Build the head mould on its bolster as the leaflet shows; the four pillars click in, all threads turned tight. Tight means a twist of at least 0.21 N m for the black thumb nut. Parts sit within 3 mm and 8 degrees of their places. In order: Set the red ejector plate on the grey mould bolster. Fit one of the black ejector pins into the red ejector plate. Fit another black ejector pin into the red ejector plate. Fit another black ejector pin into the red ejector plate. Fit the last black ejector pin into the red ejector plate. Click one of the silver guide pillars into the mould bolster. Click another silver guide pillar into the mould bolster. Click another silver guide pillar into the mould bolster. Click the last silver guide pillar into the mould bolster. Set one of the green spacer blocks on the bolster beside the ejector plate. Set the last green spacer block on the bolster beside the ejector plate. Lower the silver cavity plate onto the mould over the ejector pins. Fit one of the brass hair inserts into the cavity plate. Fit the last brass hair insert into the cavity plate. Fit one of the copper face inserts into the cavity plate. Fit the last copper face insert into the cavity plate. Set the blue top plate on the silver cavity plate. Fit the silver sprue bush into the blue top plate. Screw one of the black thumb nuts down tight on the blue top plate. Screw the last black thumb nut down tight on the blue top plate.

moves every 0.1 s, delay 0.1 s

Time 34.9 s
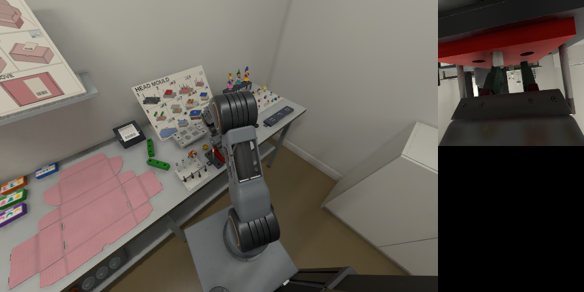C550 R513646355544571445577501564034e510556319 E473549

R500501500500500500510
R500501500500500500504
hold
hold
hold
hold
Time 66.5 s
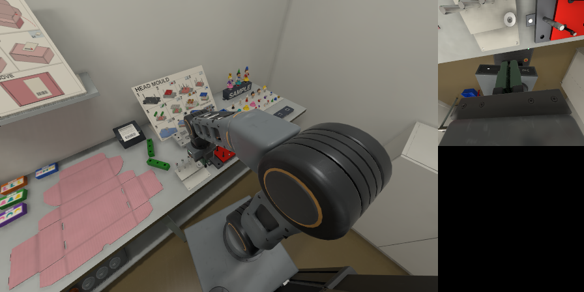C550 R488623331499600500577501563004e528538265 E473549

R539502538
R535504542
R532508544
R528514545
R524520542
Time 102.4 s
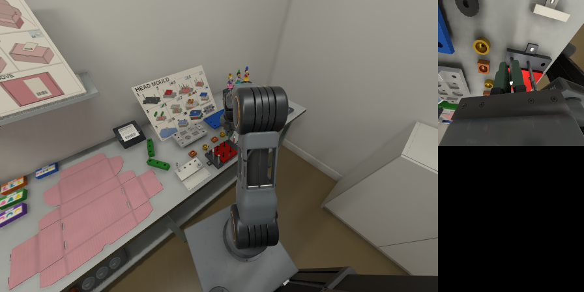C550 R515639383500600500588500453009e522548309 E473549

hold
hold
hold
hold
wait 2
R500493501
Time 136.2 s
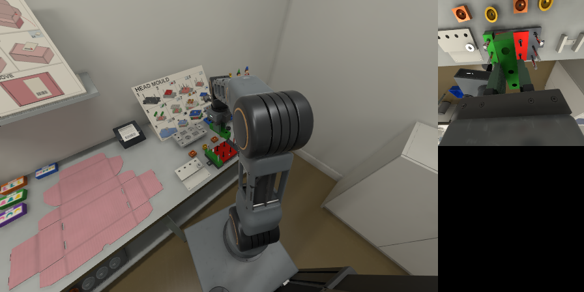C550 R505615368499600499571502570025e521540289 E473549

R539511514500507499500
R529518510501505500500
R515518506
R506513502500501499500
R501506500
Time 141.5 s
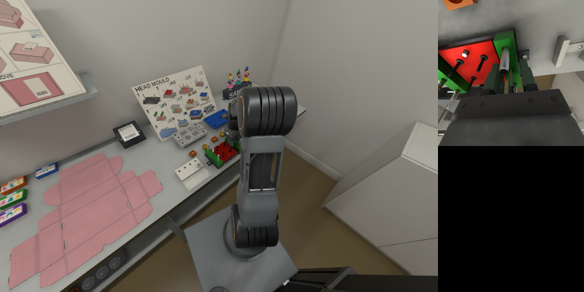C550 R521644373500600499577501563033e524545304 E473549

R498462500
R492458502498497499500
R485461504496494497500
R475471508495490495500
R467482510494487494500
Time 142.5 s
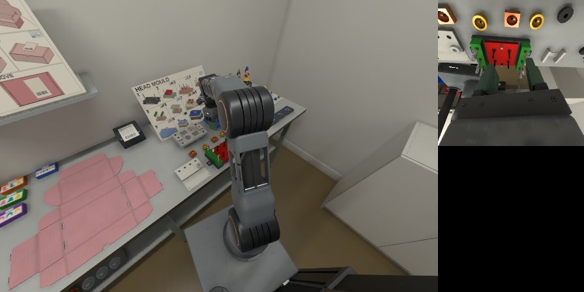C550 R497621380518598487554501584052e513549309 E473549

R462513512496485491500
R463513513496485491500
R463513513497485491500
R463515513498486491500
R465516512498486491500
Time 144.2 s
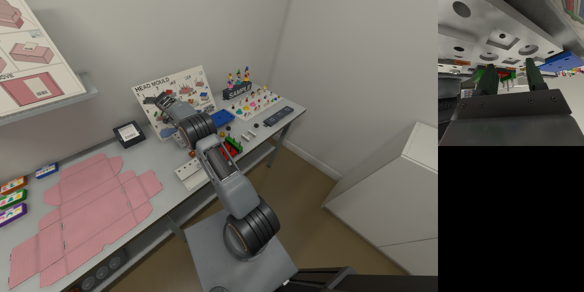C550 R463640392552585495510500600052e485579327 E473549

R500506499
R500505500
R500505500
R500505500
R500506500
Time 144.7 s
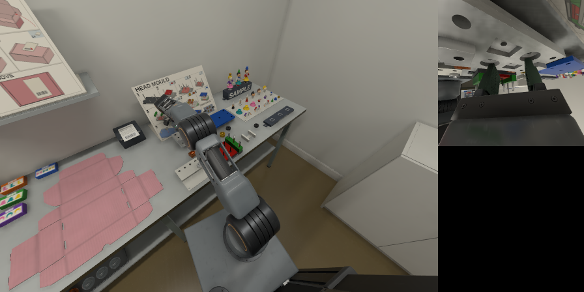C550 R463643392552585495510500600048e485580327 E473549

R500505500
R500503500
hold
hold
R500500500499500501460
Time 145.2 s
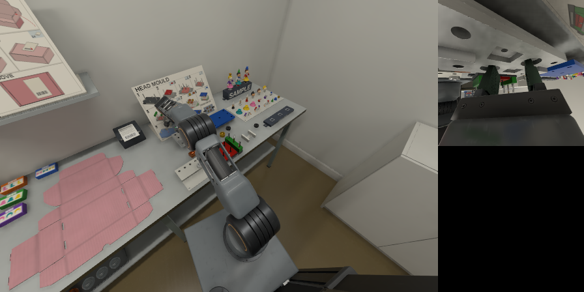C550 R463645392552585495510500600048e485580328 E473549

R500500500499500501460
R500500500500500500460
hold
hold
R500500500500500500460
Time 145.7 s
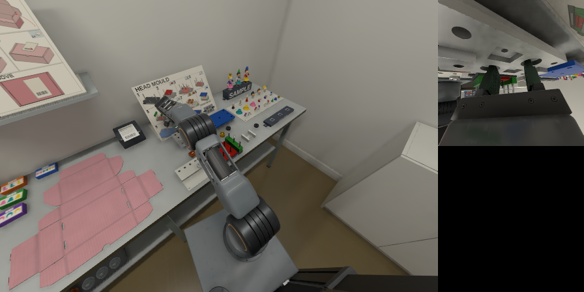C550 R463645392552585494510501600041e485581328 E473549

R500501500
hold
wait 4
R500496500
R501491499
R504480497
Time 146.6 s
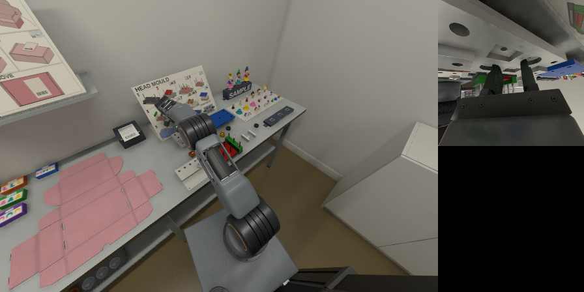C550 R463645392552585494510501600034e485580328 E473549

R509471495
R518466489
R527467483
R534470479
R537475477
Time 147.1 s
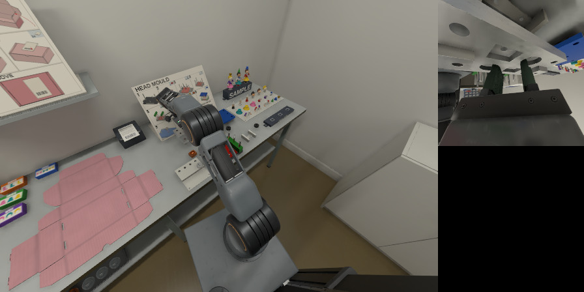C550 R471631387552586494510501600034e491567322 E473549

R539480475
R540483475
R541485475
R541487474
R540489475
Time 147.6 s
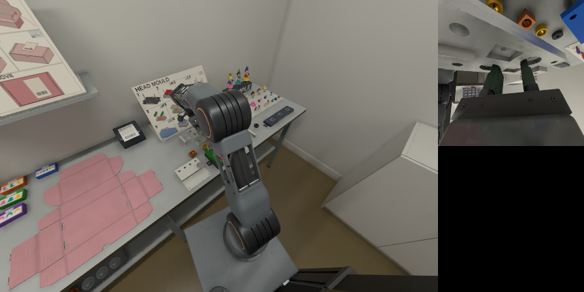C550 R492622374551586494510501600034e505549307 E473549

R537493477
R530500481
R522506486
R512509492
R505508497
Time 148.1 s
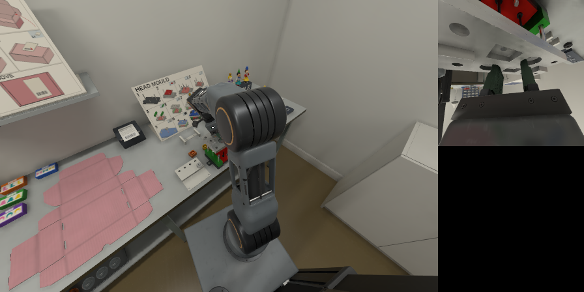C550 R509621363551586494510501600034e514542295 E473549

R501504500
hold
hold
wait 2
R499499499
R499502499
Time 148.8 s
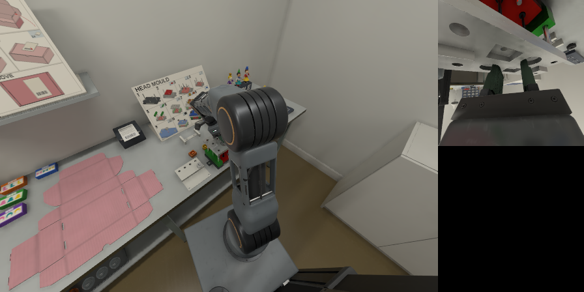C550 R511623362552586494510501599034e515542295 E473549

R499504499
R499504500
R499503500
R500503500
R500503500
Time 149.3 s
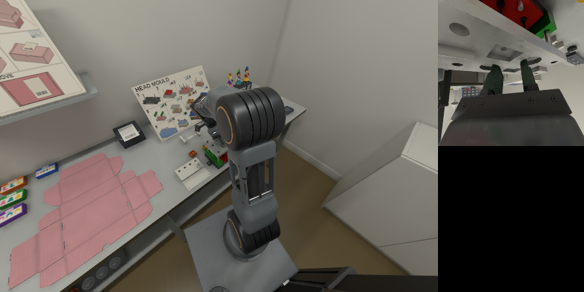C550 R511626362552585494510501600034e514542296 E473549

R500504500
R500504500
R500504500
R499504499
R499504499
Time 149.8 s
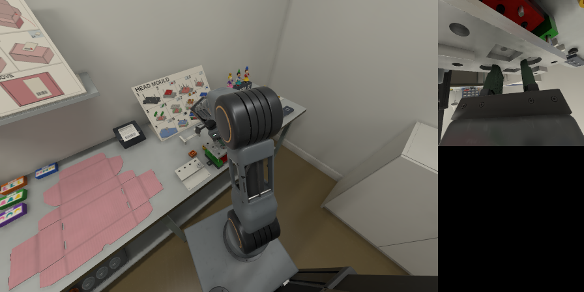C550 R511629362552585494510501599034e514543297 E473549

R500503500
R500504500
R499504500
R499504500
R500504500
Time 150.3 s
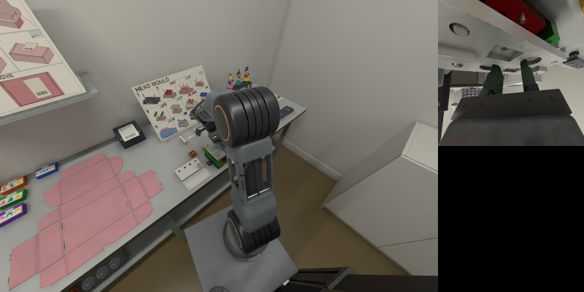C550 R511632362552585494510501599034e513544299 E473549

R500504500
R500504499
R499503499
R499503500
R499504500
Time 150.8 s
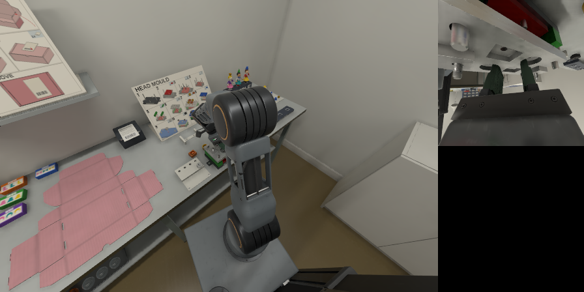C550 R511635362552585494510501599034e512544300 E473549

R500504500
R500504500
R499504500
R499504500
hold
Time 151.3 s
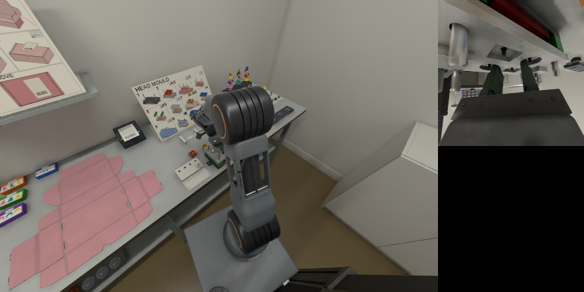C550 R511639362552585494510501599034e512545302 E473549

hold
R500501499500500500510
R500501499500500500504
hold
hold
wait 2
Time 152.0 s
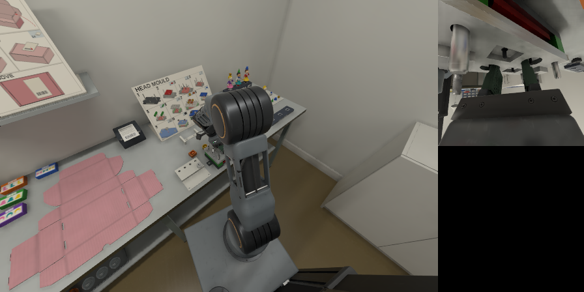C550 R511639362552585494510501599039e512545302 E473549

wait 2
R500495500
R500488501
R500478503500500501500
R500471507500500503504
R498472515500500507500
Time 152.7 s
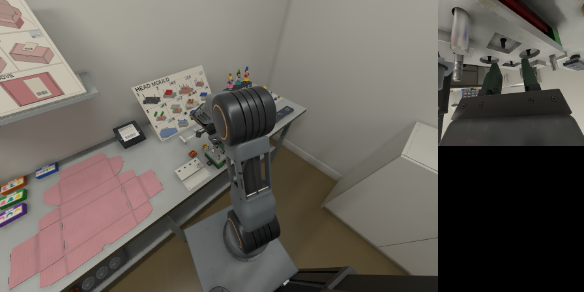C550 R511634362551586494510501599038e513544300 E473549

R497478525501500511500
R496486532502500514500
R496493535502500516500
R495499537501500517500
R495503537502500517500
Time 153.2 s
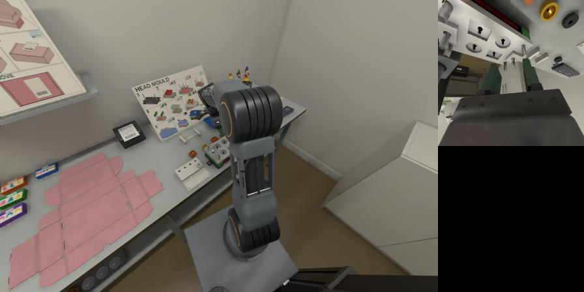C550 R509624376532595496510501600042e516545302 E473549

R495510535502500516500
R496517533502500515500
R497527526501500512500
R497534518501500508500
R498535509501500504500
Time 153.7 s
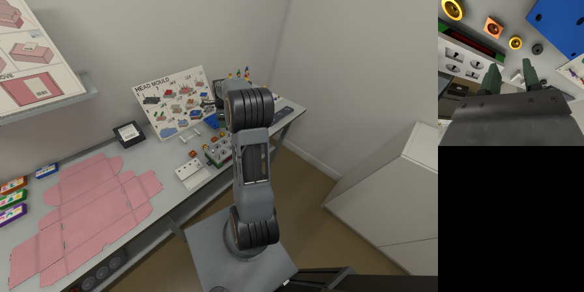C550 R507631394504600498510501600042e518552316 E473549

R499531503501500502500
R500521500
R500514499
hold
hold
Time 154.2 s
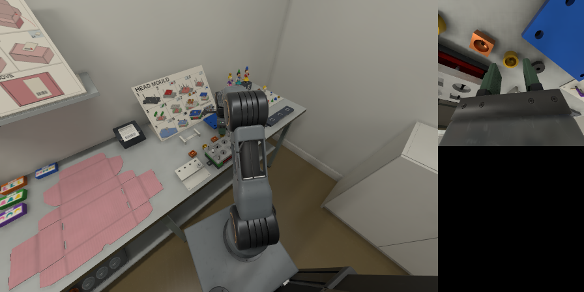C550 R506645396500600499510501600042e518557321 E473549

R500500500
hold
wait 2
R500503500
R500507500
R500512500
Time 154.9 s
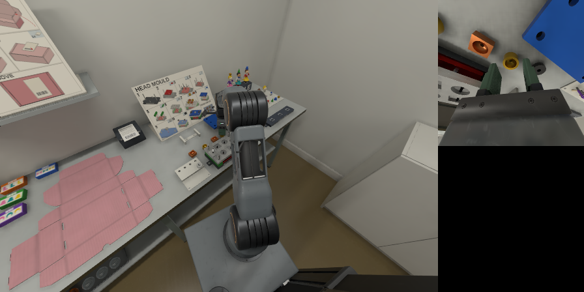C550 R506646396500600499510501600042e518557322 E473549

R500514500
R500511499
R500506499
R500503500
hold
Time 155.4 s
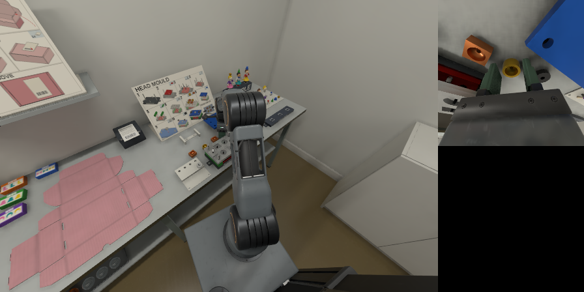C550 R506652396500600499510501600042e517559324 E473549

hold
R500499500500500500460
R500500500500500500460
R500500500500500500460
hold
R500500500500500500462
hold
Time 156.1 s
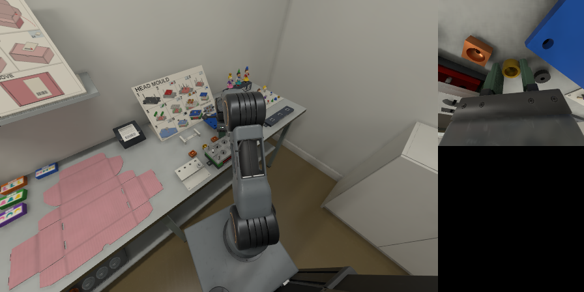C550 R506652396500600499510501600031e517559324 E473549

hold
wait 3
R500492500
R500483500
R500470498
R500460495500501500500
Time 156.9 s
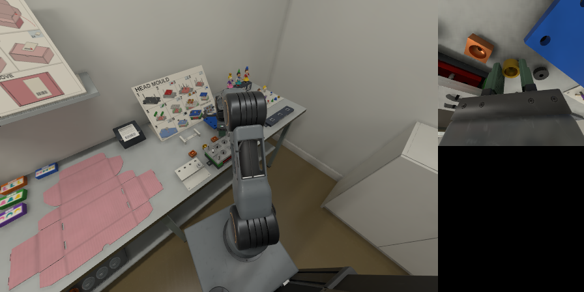C550 R506648396500600499510501600030e518558322 E473549

R501454488500503500500
R502454480499504500500
R502463470499506500500
R503476462500509500500
R503492460500509500500
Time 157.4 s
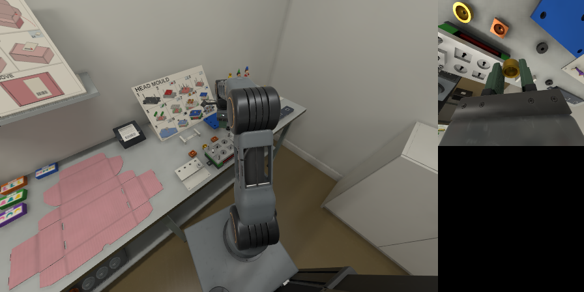C550 R507626388500600499516501599030e519548309 E473549

R503506464499508500500
R502520475499506500500
R501527485
R501524493500502500500
R500516497
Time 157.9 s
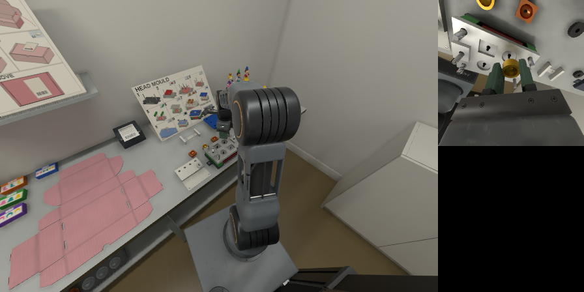C550 R508631372500600499528501596030e521542297 E473549

R500507499
R500502500
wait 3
R500500500
R500502501499500499500
R500504501
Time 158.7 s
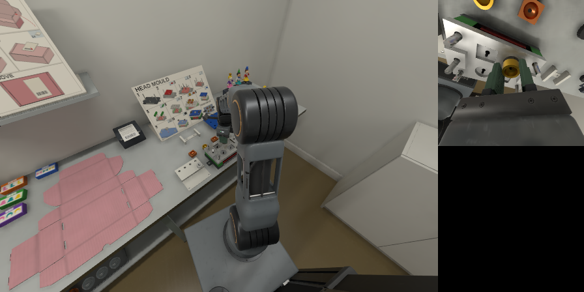C550 R508636371500600499529501596030e520543298 E473549

R500505500
R500505500
R500505500
R500505500
R500503500
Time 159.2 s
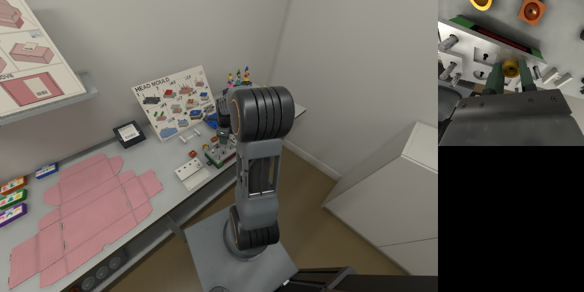C550 R508638371500600498529502596030e520544300 E473549

hold
R500500500
hold
R500500500500500500510
R500501500500500500505
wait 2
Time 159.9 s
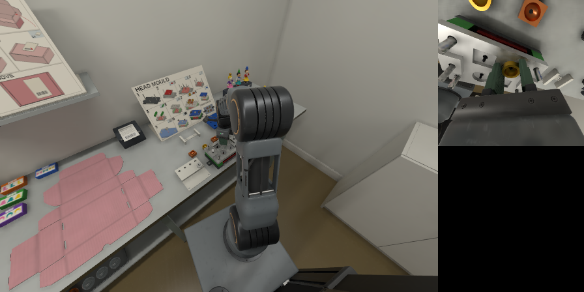C550 R508639371500600499529501596033e520544301 E473549

hold
hold
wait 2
R500493500
R499486500
R493476500501501500500
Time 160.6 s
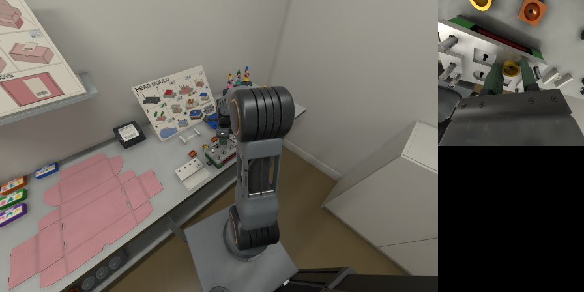C550 R508638371500600498529501596035e520544300 E473549

R484470500500503500507
R470473501500506500500
R459482502500509501500
R456494502500510501500
R460506501501509500500
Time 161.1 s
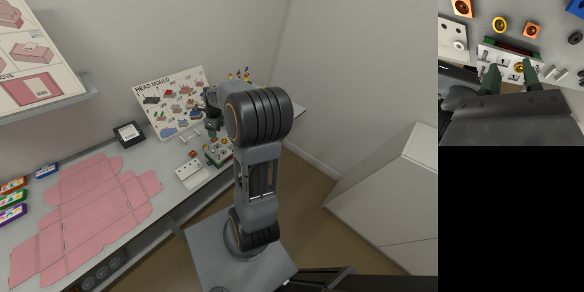C550 R494625371500600499539501592042e517542297 E473549

R471521501501506500500
R483532501500504501500
R494536501
R499534500
R500525499
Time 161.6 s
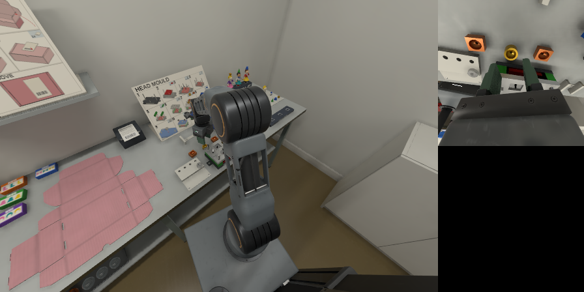C550 R483639372500600499547501588042e511546303 E473549

R500515500
R500507500
hold
hold
hold
hold
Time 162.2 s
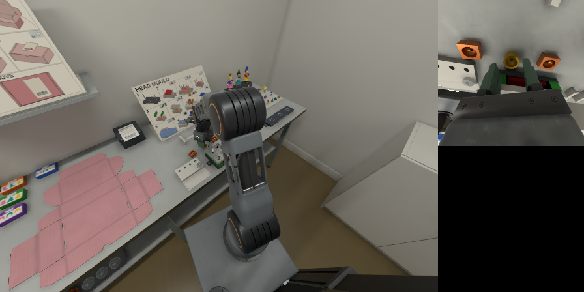C550 R483645372500600499547501588042e510548307 E473549

R501503500
R500507500
R500512500
R500514500
R501512500
R500507500
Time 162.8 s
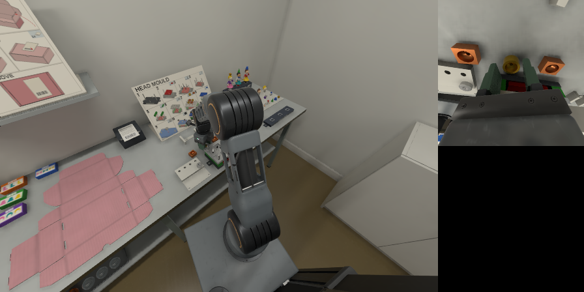C550 R483650372500600499547501588042e509549309 E473549

hold
hold
R500500500500500499460
R500500500500500499460
R500500500500500500460
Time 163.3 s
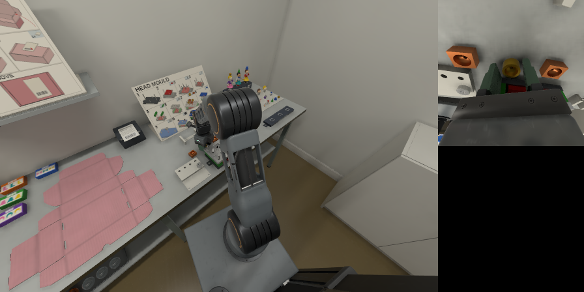C550 R483652372500600499547500588042e509550310 E473549

hold
R500500500500500500460
R500500500
hold
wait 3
R500494500
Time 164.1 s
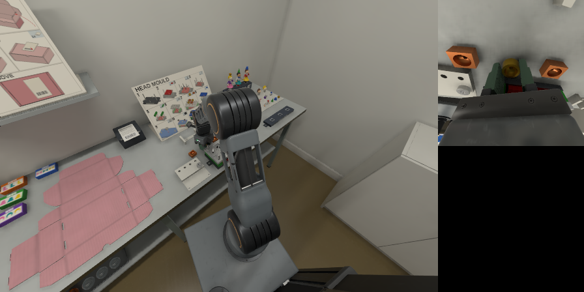C550 R483652372500600499547500588031e509550310 E473549

R500486500
R500474501
R501463500
R504456497500499500500
R509454493500498500500
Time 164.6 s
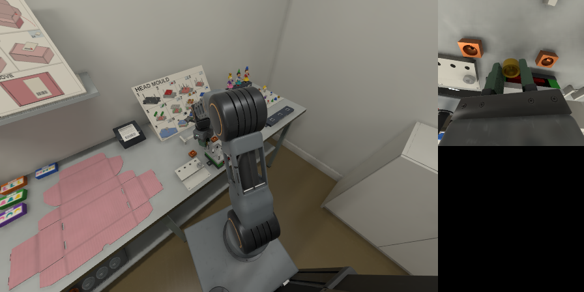C550 R483641372500600500547500588031e511547305 E473549

R518459487500496500500
R527468480499494500500
R534480475499492500500
R537492473500491500500
R533506475500492500500
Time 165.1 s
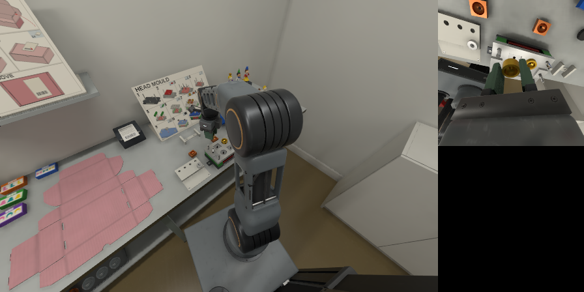C550 R494622363500600499539501592031e519540289 E473549

R527518480500494499500
R517527488500496499500
R509529493
R504522497
R502514499
